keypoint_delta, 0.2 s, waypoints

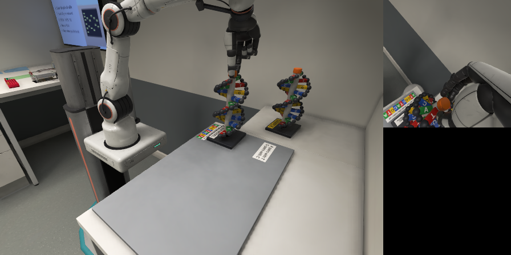R 150 167 736, 1 100 -1, 31 0 95, 35, tips 21 38 177, 34 94 178, 9 95 178, -14 57 93, -30 56 85. Base. Camera 1373, 0 48 88, 100 1 0

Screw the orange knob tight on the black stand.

R504500500505501505484500501t500500500m500499501r500500499l500500500 B500500500
